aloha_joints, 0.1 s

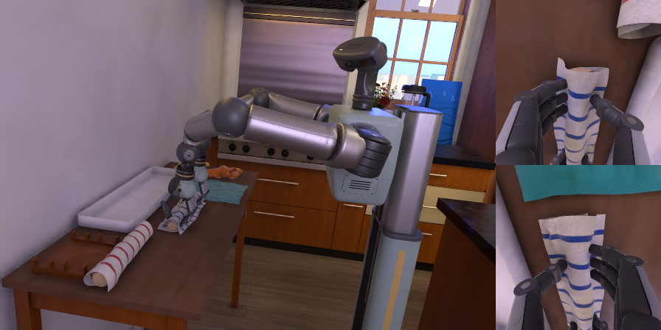R joints 103 17 -114 83 -69 8 -24, 613 -99 34, 11 -1 -99, -99 1 -11, 33, tips 0 -26 145, 23 24 146, 0 24 147, -23 25 146. L joints 103 14 -114 82 -68 9 -22, 612 73 34, 12 0 -99, 99 -1 12, 33, tips 0 27 145, 23 -24 147, 0 -23 147, -23 -23 146. Torso joints 684. Base. Camera 268 1154 545, 11 -96 -27, -99 -13 8
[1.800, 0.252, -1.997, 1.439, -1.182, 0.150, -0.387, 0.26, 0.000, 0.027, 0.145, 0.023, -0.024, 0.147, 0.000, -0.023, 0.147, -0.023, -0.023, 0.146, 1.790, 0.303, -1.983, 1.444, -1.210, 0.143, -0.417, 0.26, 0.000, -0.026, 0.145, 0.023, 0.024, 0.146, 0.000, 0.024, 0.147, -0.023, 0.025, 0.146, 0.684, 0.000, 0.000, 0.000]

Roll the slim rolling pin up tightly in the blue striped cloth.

[1.797, 0.261, -1.989, 1.457, -1.188, 0.158, -0.379, 0.15, 0.000, 0.019, 0.143, 0.023, -0.020, 0.146, 0.000, -0.020, 0.146, -0.023, -0.020, 0.146, 1.789, 0.315, -1.976, 1.466, -1.219, 0.152, -0.408, 0.14, 0.000, -0.018, 0.143, 0.023, 0.020, 0.145, 0.000, 0.020, 0.145, -0.023, 0.020, 0.145, 0.684, 0.000, 0.000, 0.000]
